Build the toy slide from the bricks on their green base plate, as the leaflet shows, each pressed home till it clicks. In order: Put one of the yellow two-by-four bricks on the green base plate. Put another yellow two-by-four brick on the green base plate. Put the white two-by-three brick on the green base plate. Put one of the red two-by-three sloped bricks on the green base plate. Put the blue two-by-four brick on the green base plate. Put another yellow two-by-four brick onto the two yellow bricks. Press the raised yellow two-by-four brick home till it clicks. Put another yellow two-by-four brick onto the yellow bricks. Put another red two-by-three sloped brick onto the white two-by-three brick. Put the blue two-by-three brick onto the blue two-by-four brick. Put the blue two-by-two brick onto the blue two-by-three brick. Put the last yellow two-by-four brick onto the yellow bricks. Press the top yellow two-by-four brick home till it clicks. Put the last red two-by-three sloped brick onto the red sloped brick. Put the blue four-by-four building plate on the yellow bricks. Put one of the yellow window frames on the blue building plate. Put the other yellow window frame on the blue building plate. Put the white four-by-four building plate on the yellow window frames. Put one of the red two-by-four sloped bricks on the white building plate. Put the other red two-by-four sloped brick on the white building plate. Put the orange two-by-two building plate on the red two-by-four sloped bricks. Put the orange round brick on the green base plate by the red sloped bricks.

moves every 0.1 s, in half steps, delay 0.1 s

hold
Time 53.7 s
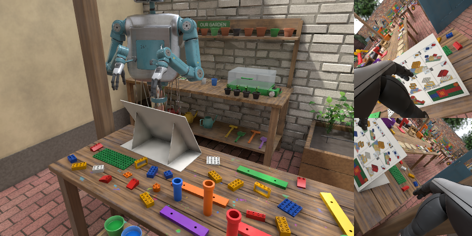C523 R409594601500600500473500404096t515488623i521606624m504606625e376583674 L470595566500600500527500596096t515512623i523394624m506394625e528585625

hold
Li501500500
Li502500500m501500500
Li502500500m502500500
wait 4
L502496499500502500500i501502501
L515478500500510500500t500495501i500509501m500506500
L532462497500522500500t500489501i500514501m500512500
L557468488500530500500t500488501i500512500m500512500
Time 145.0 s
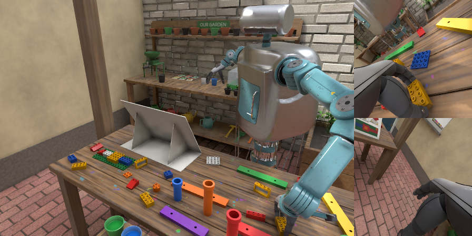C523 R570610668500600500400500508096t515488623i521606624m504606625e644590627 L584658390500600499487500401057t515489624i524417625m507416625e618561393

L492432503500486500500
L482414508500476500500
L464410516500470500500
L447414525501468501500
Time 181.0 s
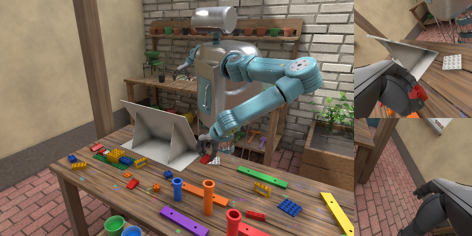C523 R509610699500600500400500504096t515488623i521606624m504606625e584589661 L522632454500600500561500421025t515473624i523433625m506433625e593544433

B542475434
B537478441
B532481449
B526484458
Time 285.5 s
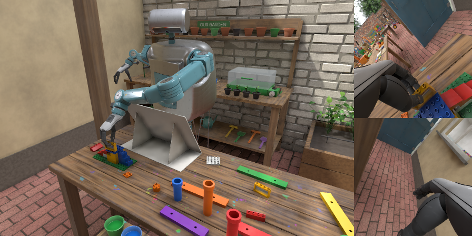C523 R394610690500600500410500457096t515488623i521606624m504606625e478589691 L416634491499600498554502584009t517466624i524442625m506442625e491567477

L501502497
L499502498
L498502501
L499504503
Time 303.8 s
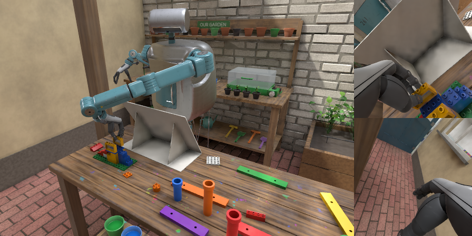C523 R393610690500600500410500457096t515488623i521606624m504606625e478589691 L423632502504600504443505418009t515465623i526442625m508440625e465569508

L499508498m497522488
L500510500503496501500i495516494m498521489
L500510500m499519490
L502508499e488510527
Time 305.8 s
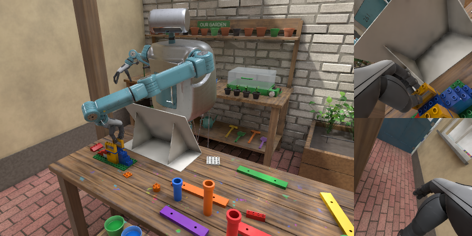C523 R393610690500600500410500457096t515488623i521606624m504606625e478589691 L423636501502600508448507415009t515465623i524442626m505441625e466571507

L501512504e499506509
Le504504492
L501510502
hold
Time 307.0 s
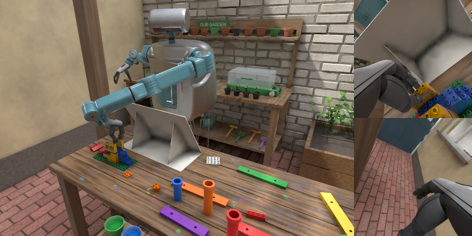C523 R393610690500600500410500457096t515488623i521606624m504606625e478589691 L423636502502600506449506414009t515465624i524442626m506441625e466571508

L503518501e504510501
Le501510504
Lt505464482i496520491
L503518503
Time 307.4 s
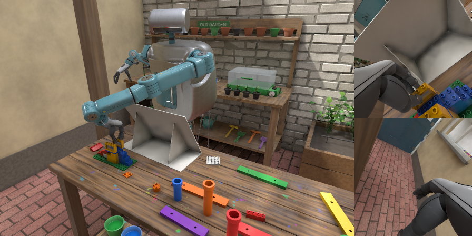C523 R394610690500600500410500457096t515488623i521606624m504606625e478589691 L423636502502600506449506414009t515466624i524442625m506441625e467571506

Le499508509
L503512501i490517493m499517492
L502506499t503471488i491513495m499513494e505504494
Lt501490497i498504498m501505498e507504489
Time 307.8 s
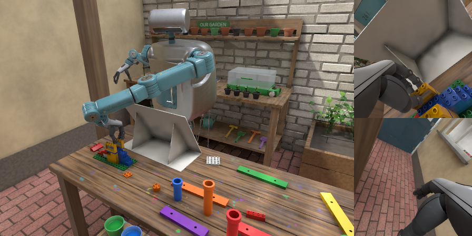C523 R394610690500600500410500457096t515488623i521606624m504606625e478589691 L423636502502600506449506414009t515466624i529443625m505442624e466571507

Lt502501500i504500499m501500499
Lt501502500m501500499
Lt501502500i502499500m501499500
Lt500502500i502498500m501498500
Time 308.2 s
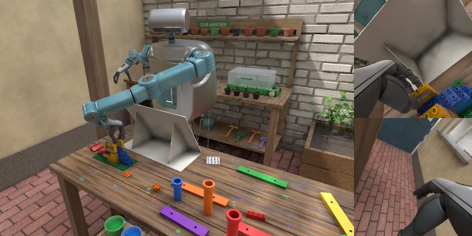C523 R393610690500600500410500457096t515488623i521606624m504606625e478589691 L423637502502600506448507415013t515469624i530442625m505441624e467572506

Lt501504500i500492500m501494501
Li498493500m500493501
Lt500502500i496495500m500496500
Li495499500m500499500
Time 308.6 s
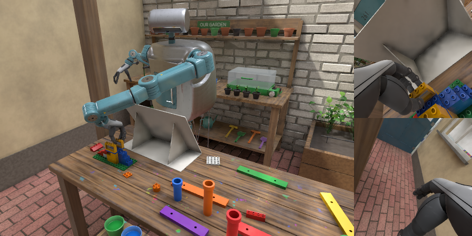C523 R393610690500600500410500457096t515488623i521606624m504606625e478589691 L423637502502600506449507415022t515472624i530435625m506435625e467572506

L498496501i496500500e502498493
L498480501i497500501
L500460500t500499500
L502448499i499500500
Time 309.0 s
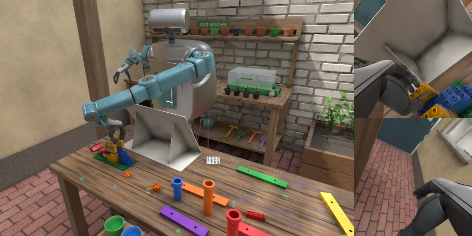C523 R393610690500600500410500457096t515488623i521606624m504606625e478589691 L423636502502600506449506415024t515473624i525434625m506434625e468571503

L502446499
L500446500
L500452500
L500470500
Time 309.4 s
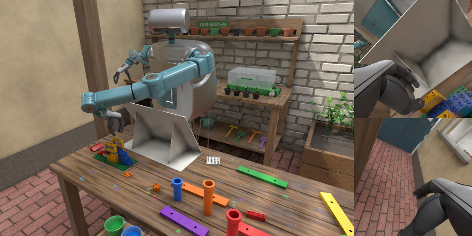C523 R393610690500600500410500457096t515488623i521606624m504606625e478589691 L423625502502600506448506415023t515472624i524434625m506434625e473567494

hold
hold
hold
hold
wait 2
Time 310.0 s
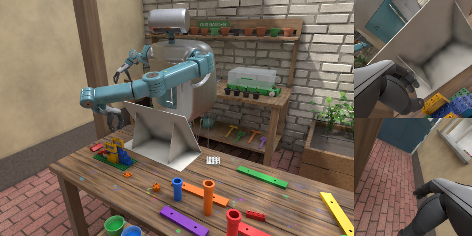C523 R393610690500600500410500457096t515488623i521606624m504606625e478589691 L423621502502600506448507415023t515472624i524434625m506434625e473565493

L500502500
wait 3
Lt500501501i500498501
Lt500509502i499488502m499507496
Lt500523502i497474502m499518478
Lt500533499i494469499m500520462
Lt500531497i495473496m499514461
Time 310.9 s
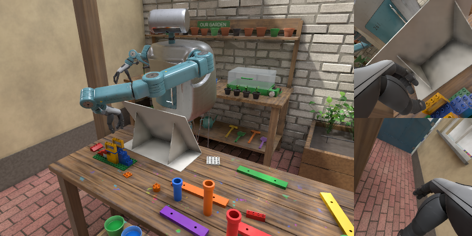C523 R393610690500600500410500457096t515488623i521606624m504606625e478589691 L423621502502600506448507415034t515482626i523421628m506444617e473565493

Lm501504474
Li496494498
Lm501500495
Lm500500497
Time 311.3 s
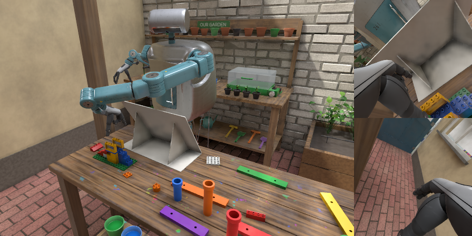C523 R393610690500600500410500457096t515488623i521606624m504606625e478589691 L423621502502600506448507415072t515512623i518394624m506456577e473565493

L502484499500498500500t500495501i499505501m500500498
L508456498500496500500t500489502i500510502e514474472
R500500500499500503500 L522434489498494501500t500487501i500512501
L541424478498494501500t500489499i500513495
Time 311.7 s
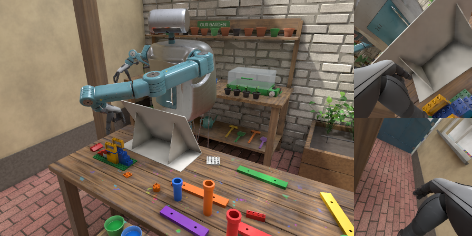C523 R393610690500600500410500457096t515488623i521606624m504606625e478589691 L424617502502600506450506414064t515507624i515400625m506456574e475563491

L564430471500492500500t500490493i500511491
L583444465500492500500t500489487
L597462463500492500500t500496493i500504492e604486431
L602474465500492500500t500497494i500503494e609488440
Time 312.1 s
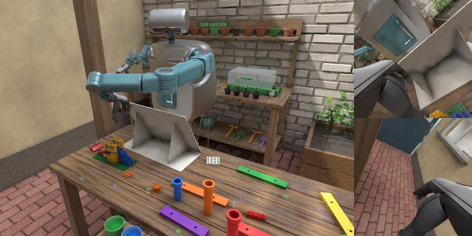C523 R393610690499600500410499457096t515488623i521606624m504606625e478589691 L436603496501600505454505411040t515491618i515416618m506456574e490557476

L605480469499492498500t500497497i500503498e611490452
L604476469501492497500t500493497i500505500m500500498
L603468475501492497500t500500498i500500499m500501500
L604466490499492498500m500500501
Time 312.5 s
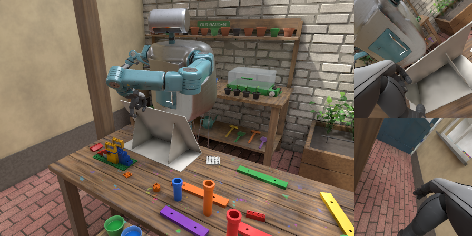C523 R393610690499600500410499457096t515488623i521606624m504606625e478589691 L458597489500600504460504409033t515486612i515420613m506456574e513555465

L604474505500494500500m500500501
L605494513500494500500
L605514506499494498500e611498507
L601530489499494498500e605498515
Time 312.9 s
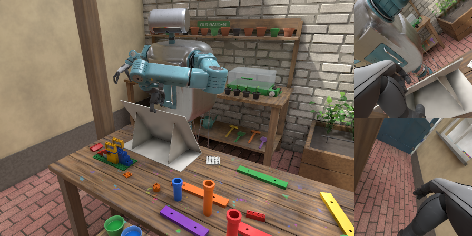C523 R393610690499600500410499457096t515488623i521606624m504606625e478589691 L480593489500600503464503407035t515488611i515419612m506457574e536554463

L595532468502492499500
L591524448502492499500
L593520449499494498500
L597522469497494499500
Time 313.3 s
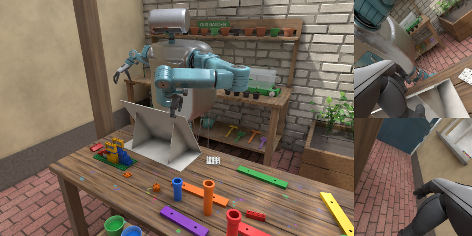C523 R393610690499600500410499457096t515488623i521606624m504606625e478589691 L500598483500600503470503405035t515488611i515419612m506457574e558554468

L595534501497494499500
L584550532497494499500
L571566545499494498500
L564576543500494500500
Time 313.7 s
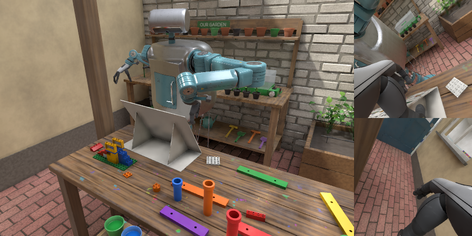C523 R393610690499600500410499457096t515488623i521606624m504606625e478589691 L519605482500600502474502403035t515488611i515419612m506457574e576552477

L564584530500492500500
L564588517498492501500
L557590509498492501500e521496521
L546596506498492501500e509506508
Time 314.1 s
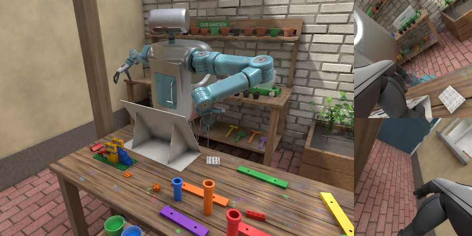C523 R393610690499600500410499457096t515488623i521606624m504606625e478589691 L533623489500600501479501402035t515488611i515419612m506457574e585549485

L533594504498492501500
L522586503497494499500
L511570501497496499500
L503554501
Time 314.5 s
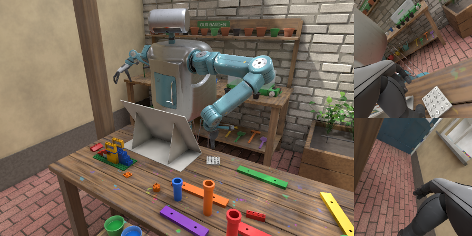C523 R393610690499600500410499457096t515488623i521606624m504606625e478589691 L541642490500600500485500401035t515488611i515419612m506457574e585551484

L500534500500498500500
L500518500
L499508498
hold
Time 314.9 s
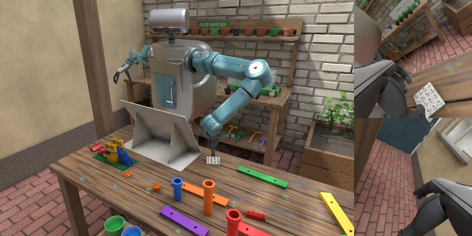C523 R393610690499600500410499457096t515488623i521606624m504606625e478589691 L541651490500600500486500401035t515488611i515419612m506457574e582554481

hold
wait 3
L500498500
hold
hold
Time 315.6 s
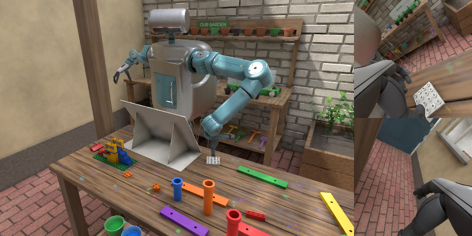C523 R393610690499600500410499457096t515488623i521606624m504606625e478589691 L541651490500600500486500401035t515488611i515419612m506457574e581554481

hold
L500518500
L498536501
L498542501
L500536500
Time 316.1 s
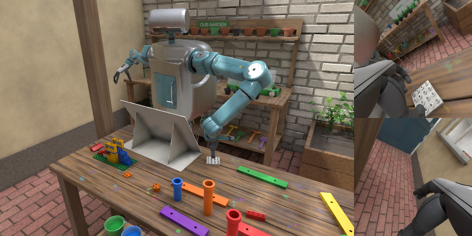C523 R393610690499600500410499457096t515488623i521606624m504606625e478589691 L541654490500600500486500401035t515488611i515419612m506457574e580555480

L502528499
L500522500
L500516500
L500512500t500497496i500503496
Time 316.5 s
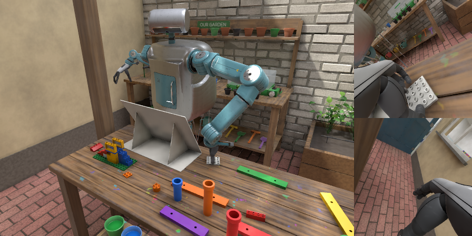C523 R393610690499600500410499457096t515488623i521606624m504606625e478589691 L541661490500600500486500401035t515488611i515419612m506457574e576558478

L500510500t501495495i501505496
L500508500
L500504500t501495498i501504499
Lt500499500i500501500
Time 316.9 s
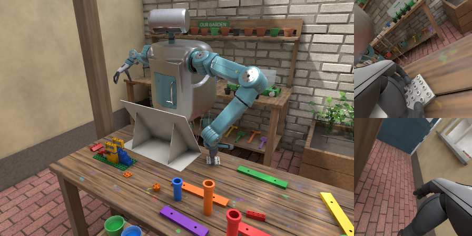C523 R393610690499600500410499457096t515488623i521606624m504606625e478589691 L541663490500600500486500401030t516484607i516422608m506457574e575560477

Lt499497500i500504499m500500498
Lt500494499i501507498m500500497
Lt500493499i501508498m500500497
Lt500492498i501509497m500500497
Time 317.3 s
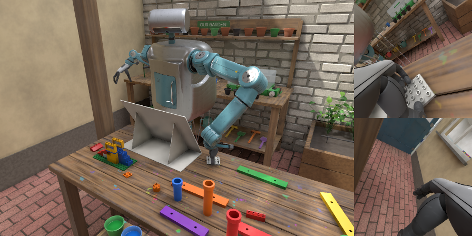C523 R393610690499600500410499457096t515488623i521606624m504606625e478589691 L541663490500600500486500401030t516484607i516422608m506456572e575559477

L500496500m500500497
L500486500m500500497
L500468500
L500450500m500500497
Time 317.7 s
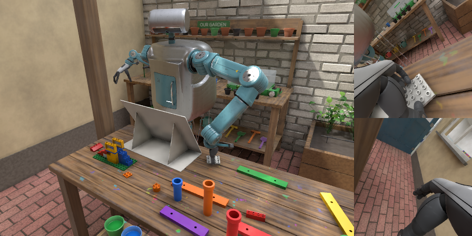C523 R393610690499600500410499457096t515488623i521606624m504606625e478589691 L541661490500600500486500401029t517483608i516422608m506456568e576559477

L500430500501500502500
L500414500m500500497
L498406501
L498402501m500499497e540476540
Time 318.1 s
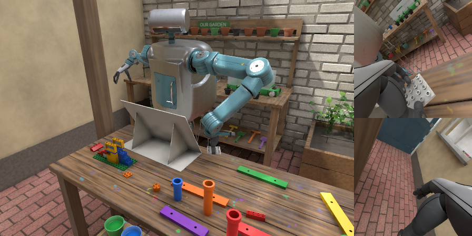C523 R393610690499600500410499457096t515488623i521606624m504606625e478589691 L541645490499600500486500401029t517483608i516422608m506456565e583552482

L500400500
L500400500
L500400500
L500400500
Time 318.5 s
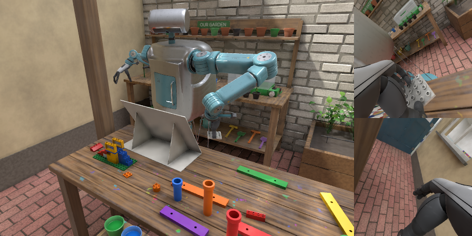C523 R393610690499600500410499457096t515488623i521606624m504606625e478590691 L541624490499600500486500401030t517483608i516422608m506455563e591547491

L500400500
L499400498e515498520
L499402498e508504512
L498408501
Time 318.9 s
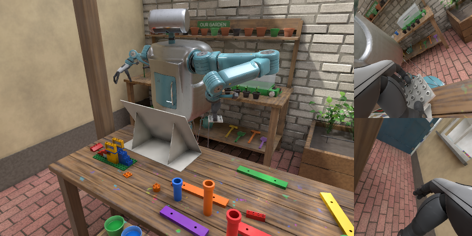C523 R393610690499600500410499457096t515488623i521606624m504606625e478590691 L541603490499600500486499401030t517483608i516422608m506455563e595545497

L498418501
L500432500e497486499
L499460498e497484499
hold
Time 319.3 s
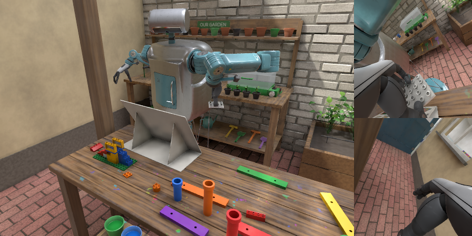C523 R393610690499600500410499457096t515488623i521606624m504606625e478589691 L541588490499600500486499401030t517483608i516422608m506455563e596544498

hold
hold
hold
B500500497
B500500489
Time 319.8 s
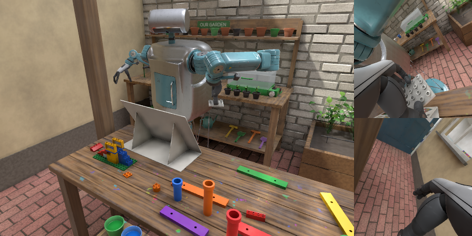C523 R393610690499600500410499457096t515488623i521606624m504606625e478590691 L541587490500600500486500401030t517483608i516422608m506455563e595543498

B500501478
B500501466
B500500455
B500500445
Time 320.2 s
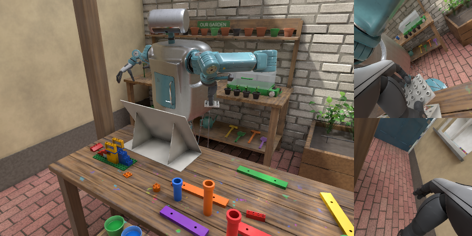C523 R400610697499600500407499463096t515488623i521606624m504606625e484589692 L534587488499600500480500402030t517483608i516422608m506455563e589543492

B501500437
Lt499492498 B501500431
B500501427
B500501424
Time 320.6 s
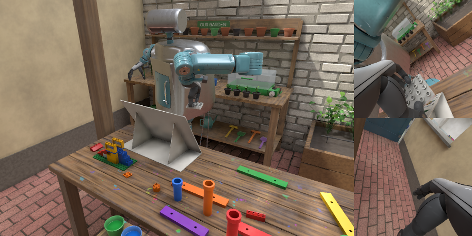C523 R420610714499600500402499480096t515488623i521606624m504606625e502590695 L514587484500600500462500407030t516483608i516422608m506455563e568543478

B500500422
B501500423
B501501426
B500501432
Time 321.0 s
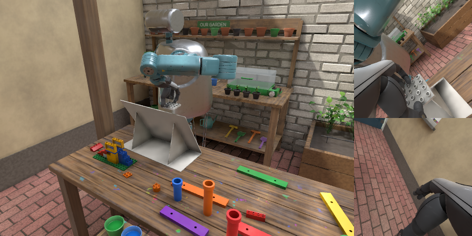C523 R450610731499600500400499504096t515488623i521606624m504606625e526590692 L488587486500600500442500419030t516483608i516422608m506455563e539543467

B500500438
B500500446
B500500455
B500500466
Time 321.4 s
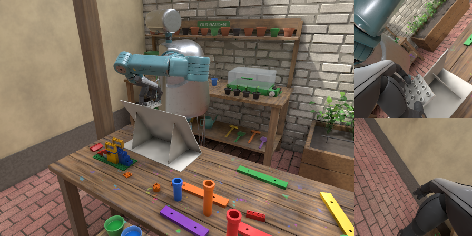C523 R477610739499600500403499523096t515488623i521606624m504606625e544590687 L467587491500600500427500432030t516483608i516422608m506455563e514543463

B501500477
B500500489
hold
hold
